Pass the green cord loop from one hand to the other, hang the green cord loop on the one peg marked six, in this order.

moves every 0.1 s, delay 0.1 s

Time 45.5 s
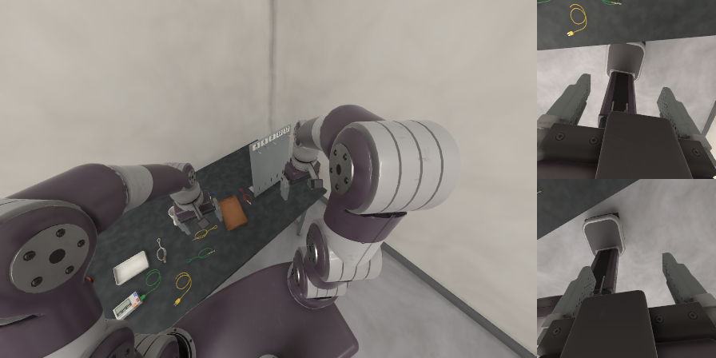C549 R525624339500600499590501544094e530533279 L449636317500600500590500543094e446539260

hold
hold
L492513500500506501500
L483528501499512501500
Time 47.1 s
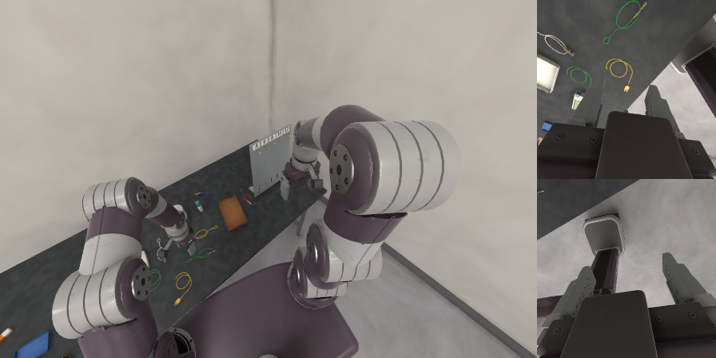C549 R525624339500600499590501544094e530533279 L409705320489599493582505444057e423582301

L469553501497524502500
L472554502497524502493
L478556502496524502500
L483557501496523502500
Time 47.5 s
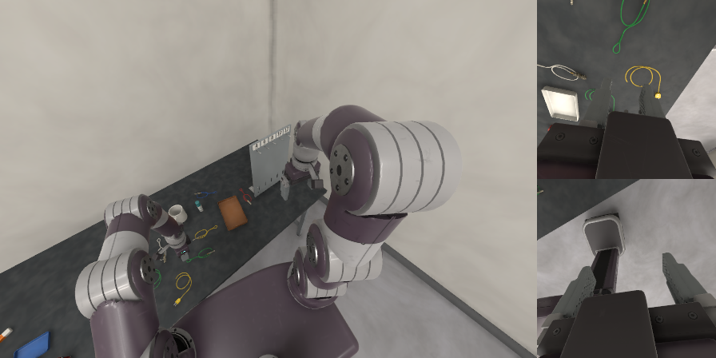C549 R526624339500600499590501544094e530533279 L398729321484598491558501418040e415606305

L490550500498516502500
L496538500500508501500
L499521500500503501500
L499506500
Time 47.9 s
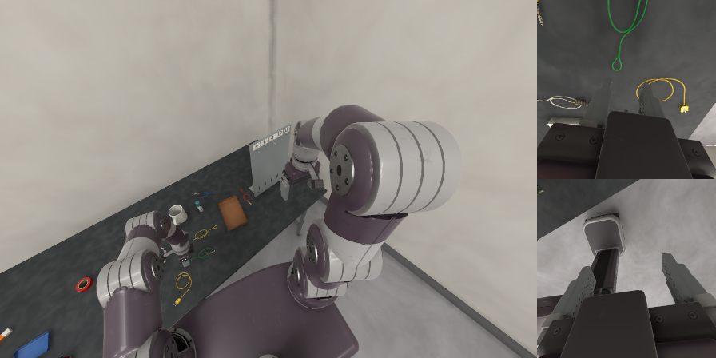C549 R526624339500600499590500544094e530533279 L395745321482598490545499410040e415623305

hold
hold
hold
hold
hold
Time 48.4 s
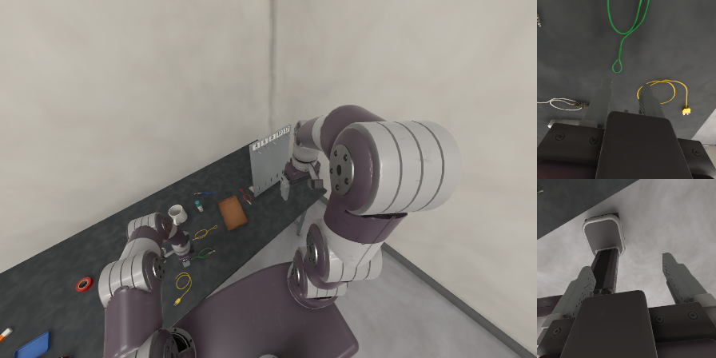C549 R526624339500600499590500544094e530533279 L395746321482598491545500410040e415624305

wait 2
L500500500500500500497
L500502501
L500504501
L500505501
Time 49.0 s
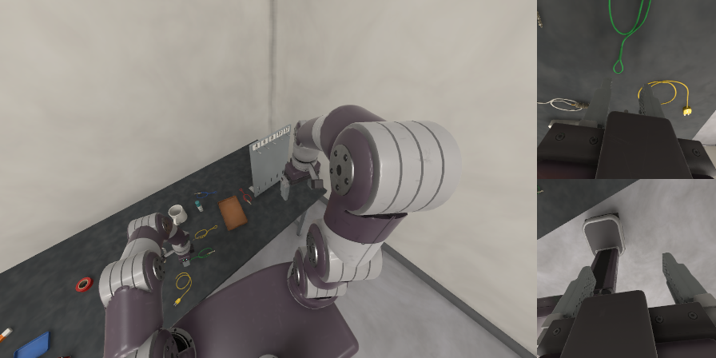C549 R526624339500600499590500544094e530533279 L395746322481598490544500410040e415625305

L500504501
L501504501501501500500
L500504502501501500490
L500504502
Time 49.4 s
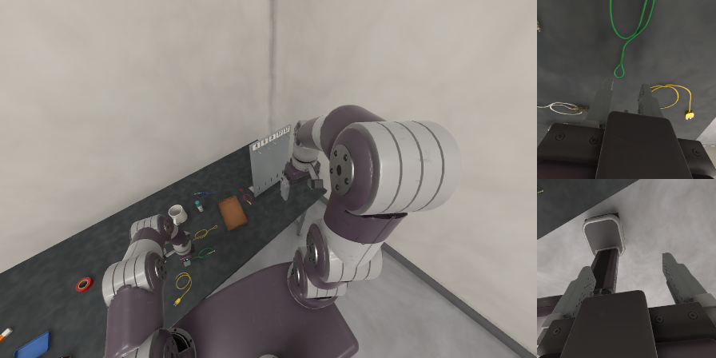C549 R526624339500600499590500544094e530533279 L395749323482598491544500410027e415627305

L500504502
L500505501500500500495
L500505501
L500504501
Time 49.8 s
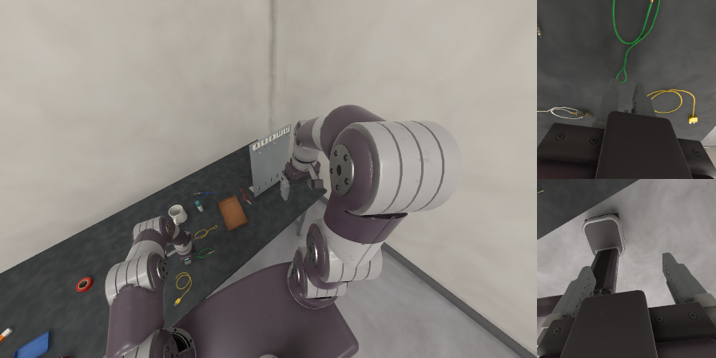C549 R526624339500600499590500544094e530533279 L395751324482598491544500410022e415630304

L500504502
L501505501
L501504501
L501504502
